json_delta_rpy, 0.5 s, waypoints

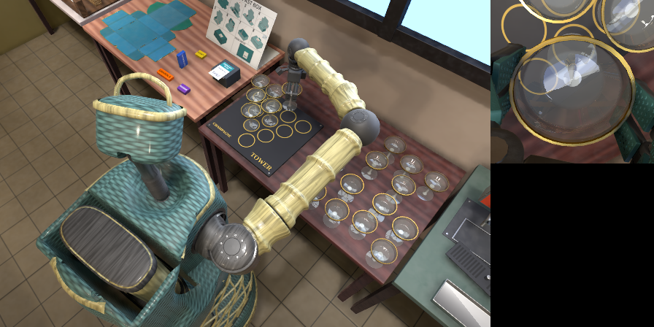R 859 44 194, -2 1 -100, 92 39 -1, 90. Base. Camera -116 -419 1279, 42 33 -85, 57 -82 -3

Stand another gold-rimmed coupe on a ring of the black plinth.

{"arm": {"position": {"x": 0.2, "y": 0.9, "z": -53.4}, "rotation": {"roll": 0.0, "pitch": -0.6, "yaw": -2.7}, "grip": 0.72}, "base": {"forward": 0.1, "left": 0.0, "turn_left": 0.0}}
